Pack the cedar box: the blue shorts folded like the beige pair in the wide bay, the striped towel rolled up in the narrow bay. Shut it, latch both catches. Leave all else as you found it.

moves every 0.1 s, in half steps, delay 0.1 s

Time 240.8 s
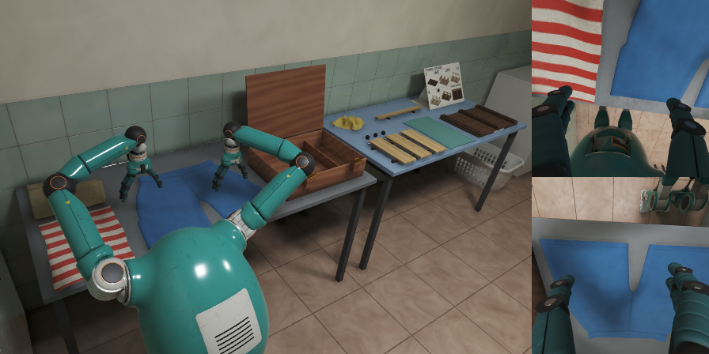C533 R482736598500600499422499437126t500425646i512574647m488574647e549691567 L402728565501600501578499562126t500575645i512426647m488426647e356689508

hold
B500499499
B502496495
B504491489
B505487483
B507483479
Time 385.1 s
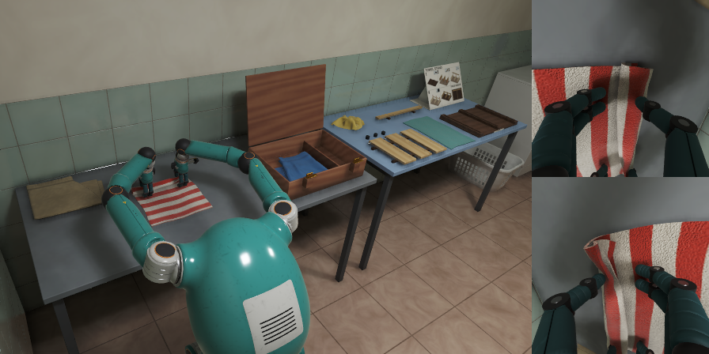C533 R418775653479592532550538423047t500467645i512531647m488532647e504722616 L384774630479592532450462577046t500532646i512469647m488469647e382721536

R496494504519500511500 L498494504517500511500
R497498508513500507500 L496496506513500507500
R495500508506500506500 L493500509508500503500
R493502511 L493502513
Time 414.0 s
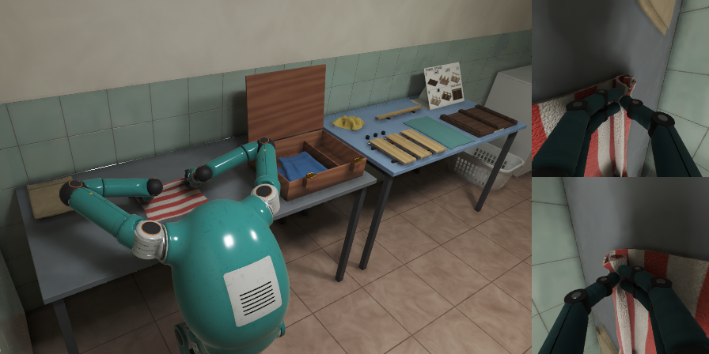C533 R430776650459564565535577446000t500491647i512505648m488507647e517721647 L383774620459565564465424554000t500508647i512493647m488493647e350718538

R501500492492498497500t500513493i500491495m500492496 L506500496492498497500t500487492i500508495m500508495
R503500492483498491500t500497497i500507498m500506499 L506498494483498491500t500504497i500494499m500494499
R506498494477500486500t500486498i500517499m500516499 L506498494477500486500t500516498i500484499m500485499
R506496494473500482500t500484499i500519500m500518500 L504498494473500482500t500518499i500483500m500483500
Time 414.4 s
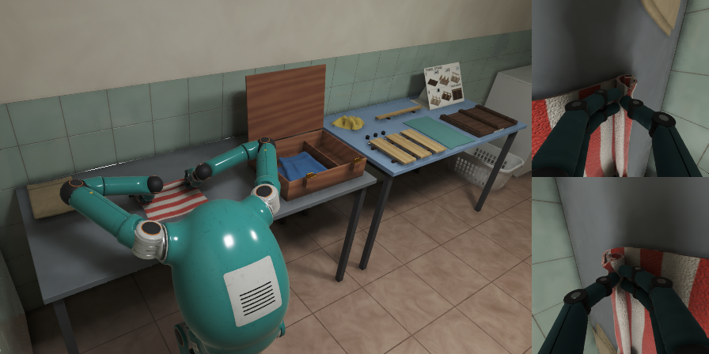C533 R430776649462572558539570440001t500490646i512507646m488509646e518719647 L385774619461572558461430560001t500509645i512491646m488491646e350716538

R503498492469500480500t500485500i500516500 L503498492469500480500t500516500m500486500
R504498494469500480500t500494500i500507500m500507500 L504496494469500480500t500507500m500493500
R504498494471500480500m500502500 L504496496471500482500t500501500i500498500m500498500e509486507
R502496496473500482500 L504496496473500484500
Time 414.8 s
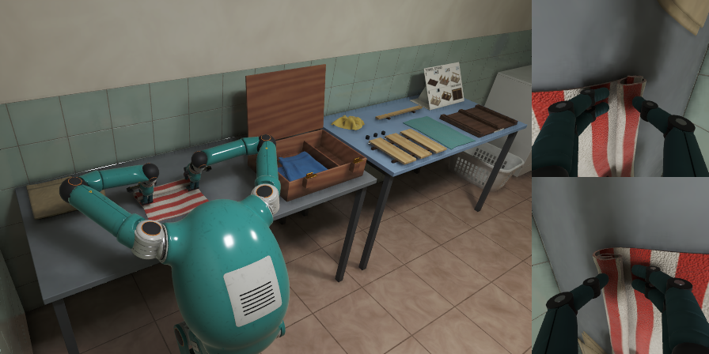C533 R432776647474588540548548426033t500474645i512524646m488524647e517716646 L386774617474588540452452574033t500526645i512476646m488476646e351713539

R502494496475500484500 L504494496475500484500
R502492496477500488500 L504494496479500485500
R502490496479500487500 L502492496479500487500
R502488498481500487500 L500486498479500489500
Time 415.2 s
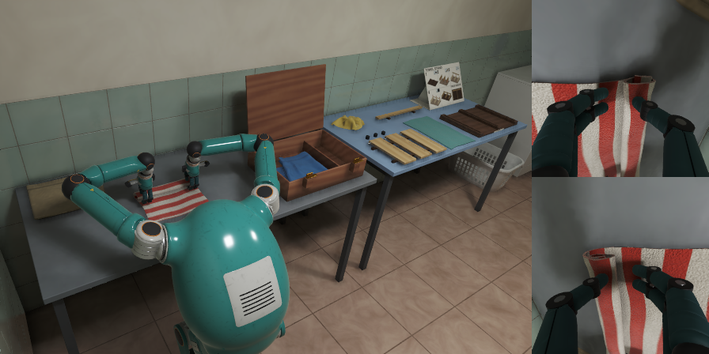C533 R432774645484596523552528419033t500475645i512524647m488525647e514716646 L387773616485596523448472581032t500525645i512476646m488476646e353713541

R500484502481500487500 L498482502481500489500
R495480510479500487500 L493480511479498487500
R489478519479500485500 L485478521477498486500
R482482529477500486500 L480482531477500486500
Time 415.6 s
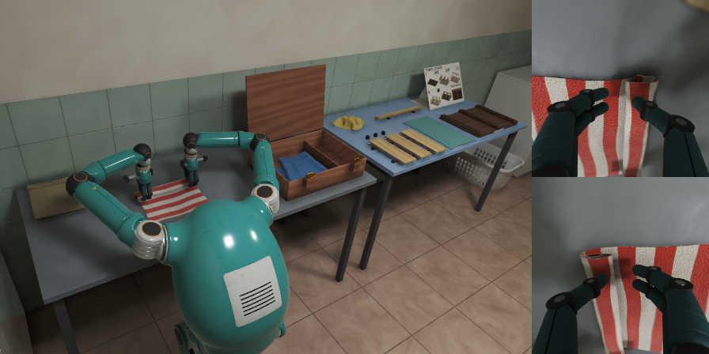C533 R432770646494600508554510417033t500475645i512524647m488525647e508715645 L386769617494600508446490583032t500525645i512476646m488476646e356712546

R477488538477500486500 L477488538477500486500
R475496540479500485500e435504486 L475496540479500487500
R475502540481500487500 L475502540481500489500
R478506534483502489500 L476508534483500491500
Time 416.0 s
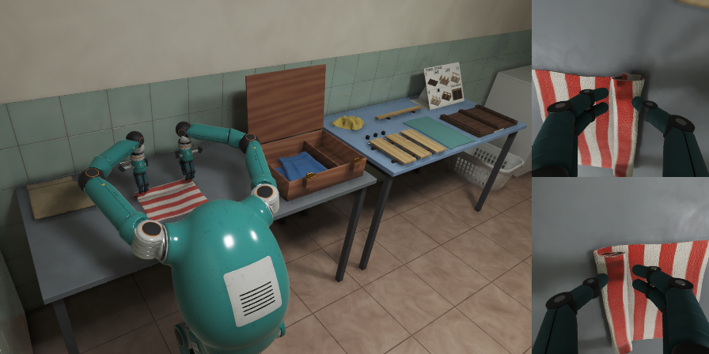C533 R427768654506599491554489417033t500475645i512524647m488525647e494717642 L381767624505599491446510584032t500525645i512476646m488476646e364715558

R484510527487502491500 L482510527485500491500
R493508517494500494500 L491508515492498495500
hold
hold
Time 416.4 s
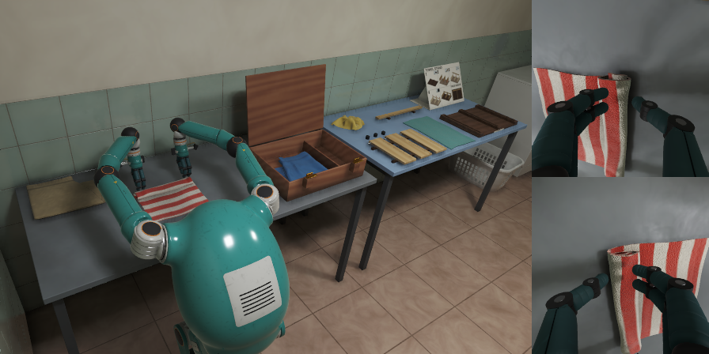C533 R424770658511598482553479418033t500475645i512524647m488525647e486719640 L379768629512598482447521582032t500525645i512476646m488476646e370718564

hold
R493510511498500498500t500504500i500496500m500496500 L497510510498500500500t500497500i500504500m500503500
R485520519t500503500i500498500m500498500 L495520516498502498500t500496500m500504500
R485526519496502496500t500508498i500494499m500494499 L493526519496502498500
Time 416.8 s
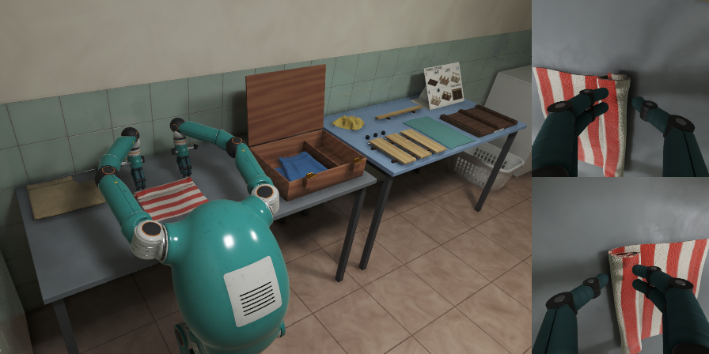C533 R423771660512598482553478418030t500476645i512523647m488523647e482721638 L378769630511598482447522582030t500524645i512477646m488477646e373720567

R491524515t500501500i500499500m500498500 L491526515496500498500t500496499i500503499
R495520508498500498500t500507498i500494498m500494498 L495522508496500498500t500499500i500501500
R498516504496500498500t500498501i500501500m500501500 L498516502498500498500t500496499i500503499m500503499
R502510496496500498500t500503499i500497499m500497499 L504510496498500498500t500501501i500499501m500499501
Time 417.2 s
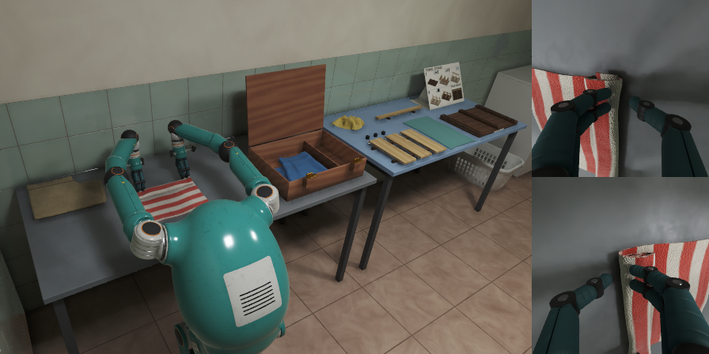C533 R421776662513597479552475418020t500481644i512519646m488519646e476724635 L377775632513597479448525581023t500520645i512480646m488479646e377723571

R505506490496500498500t500497501i500501501m500502501 L505504490496500498500t500497500i500502500m500502500
R509504485496500496500t500498501i500501501m500501501 L509502487496500498500t500502501i500499501m500499501
R509504485 L509504487496500498500
R505504490498500498500 L505506490
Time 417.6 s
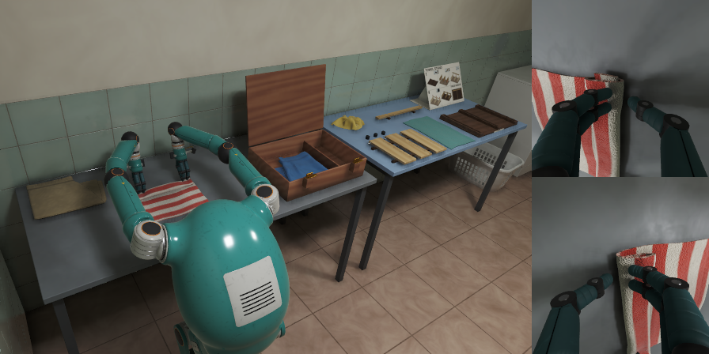C533 R423778660516596476552471419023t500480645i512519646m488519646e478725637 L378776630515596476448528581022t500519645i512481646m488480646e376724569

R504504494 L503506492498500498500
R502504498 L502504496
hold
hold
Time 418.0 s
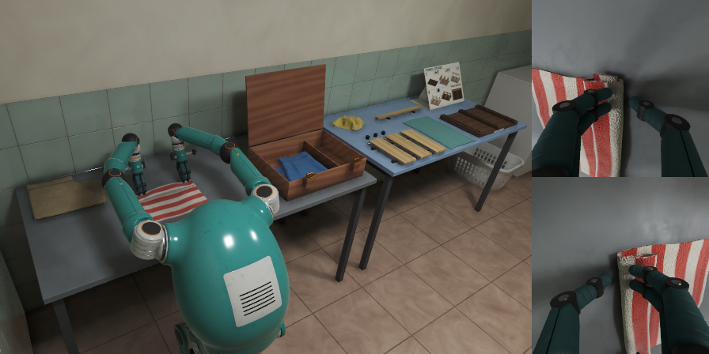C533 R423778659516596475551470420024t500479645i512520646m488520646e479725637 L379776629515596475448529580023t500521646i512480647m488480647e375724569

hold
R504500496t500505500i500496500m500495500 L504502496t500495500i500505500m500505500
R506502494 L507502491500498498500
R505502492498498500500t500505500i500496500 L507500489t500495500i500505500m500505500
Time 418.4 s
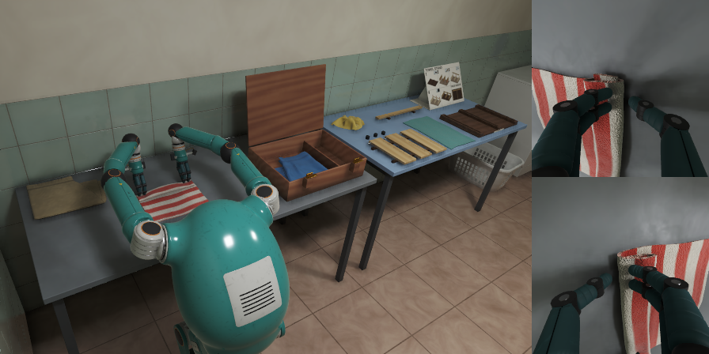C533 R424778658516596475551470420018t500482645i512517646m488517647e481725638 L380777628516595475448530580017t500518646i512484646m488483647e373724568

R505500492t500505500i500496500m500495500 L505500492t500495500i500505500m500505500
R506498494504500504500t500505500i500496500m500496500 L506500494506500504500t500495500i500504500m500505500
R506496494513500507500t500505500i500496500m500496500e543480515 L505498492513500507500t500495500i500504500m500505500
R507496489521500513500t500505500i500496500m500495500 L505494490521500513500t500495500i500504500m500505500
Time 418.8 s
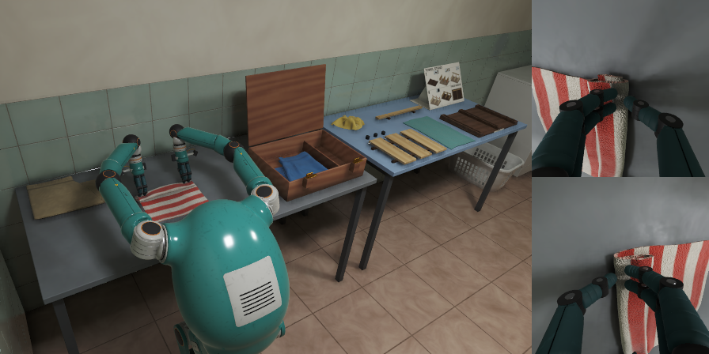C533 R425778657514597479553475419007t500488645i512513646m488512646e486724640 L381776626514597479447525581006t500512646i512489646m488489646e368722564

R505494490527500518500t500505500i500496500 L507496489527500518500t500495500i500504500m500504500
R505496492529500520500t500505500i500496500m500496500 L505496492529500520500t500495500i500504501m500505500
R504492494531500520500t500505500i500496500m500496500 L504494494531500518500t500495500i500503501
R504492496531500520500t500505500i500496500m500495500 L504494494531502518500t500495500i500504500m500505500
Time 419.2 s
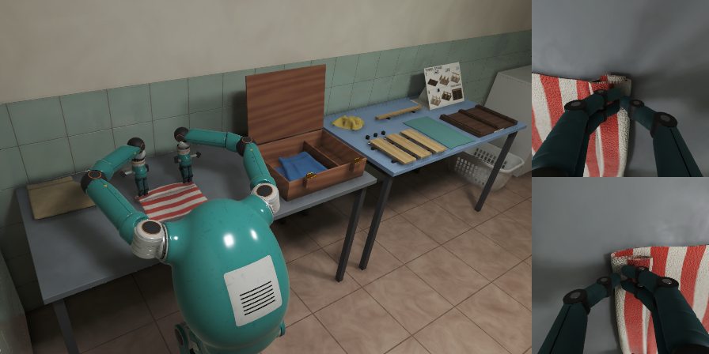C533 R426777655500600501554501416000t500493646i512508646m488507646e500719645 L382775625499600501445499584000t500507646i512494647m488493647e359717553

R504492496529500520500t500505500i500496500m500495500e548480505 L504492494531502518500t500495500i500505500m500505500
R504490496529500520500t500504500i500496501m500495500 L504490494531500518500i500506500m500505500e481476463
R504488494527500518500i500496501m500495500 L504490494527500518500t500496498i500503499m500503499e486478469
R500490496517500511500i500495500 L504490498517500511500t500488494i500509496m500509496e493486482
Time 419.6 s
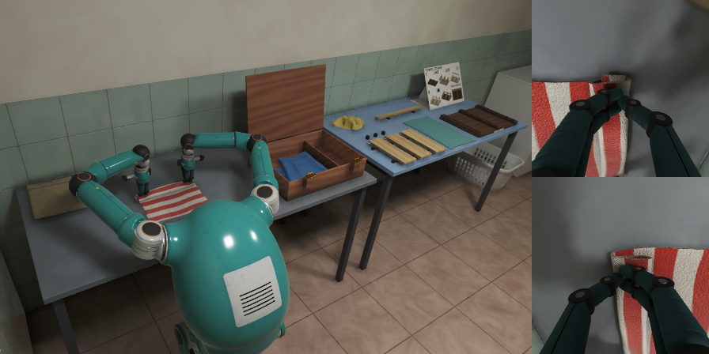C533 R426774654485596523552528419000t500496647i512505648m488505648e510715645 L382773624485596524448472581000t500505647i512496648m488496647e355713545

R500500498t500507497i500496498m500495498 Lt500482490i500513493m500513493
R500502500500500500500t500513493i500491495m500490495 Lt500480489i500515492m500515492
Rt500519489i500487492m500485492 L500500500500500500500t500482490i500514493m500514493
R500500500t500519489i500486493m500485492
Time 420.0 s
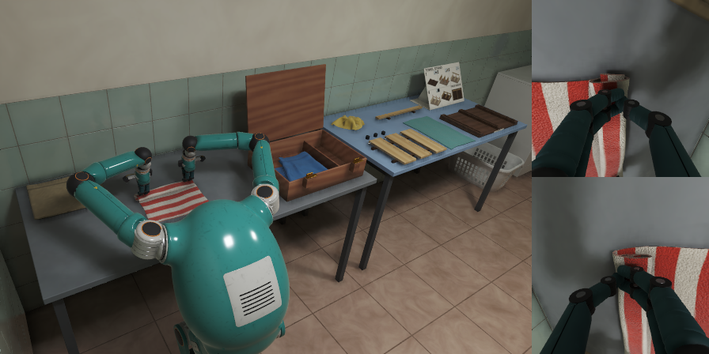C533 R427774654483595526552531420000t500498646i512503646m488503647e510715645 L382773624483595526448469580000t500501645i512497647m488497646e355712544

hold
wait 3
Rt500496501i500501501m500502500
Rt500496500i500502500
Rt500507497i500495498m500494498
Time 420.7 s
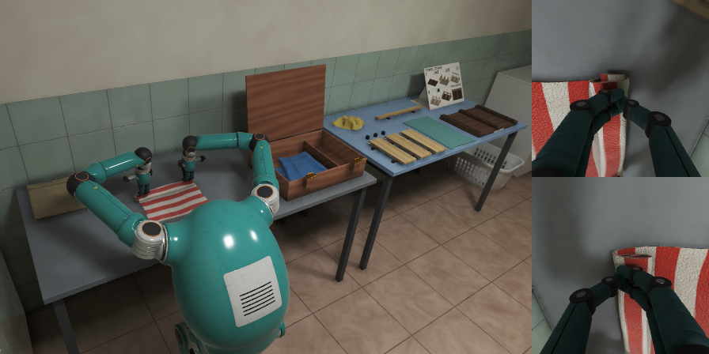C533 R426774654483595525552530420000t500497646i512504647m488503647e510715645 L382773624483595526448469580000t500501645i512497647m488497646e355712544

Rt500516493i500489495m500488495
Rt500520490i500486493m500484492
Rm500485492
Rm500485493
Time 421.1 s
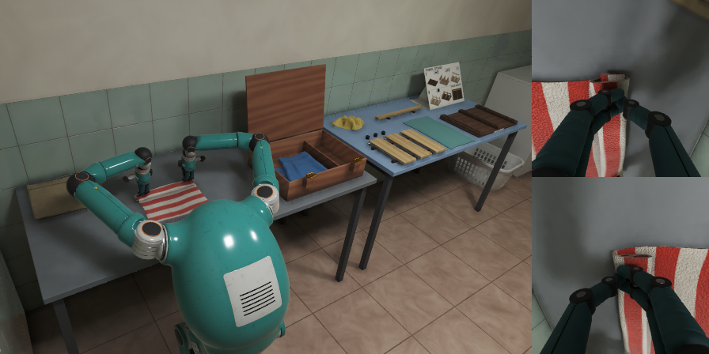C533 R426774654483595525552530420000t500499645i512503646m488502647e510715645 L382773624483595526448469580000t500501645i512497647m488497646e355712544

Rm500486493
Rt500516491i500487494
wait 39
R500494500494500496500t500515491i500488494m500487493 L498492504494500496500t500485491i500513493m500512494
R500488502487500491500t500504496i500497497m500497497 L499486508487500491500t500495496i500503497m500503497
R496488504481500487500t500487500i500511500m500511500 L497486508479500487500t500512500i500489500m500489500
R496492506475500486500t500479500i500518500m500513499 L494492506475500486500t500519500i500482500m500486500
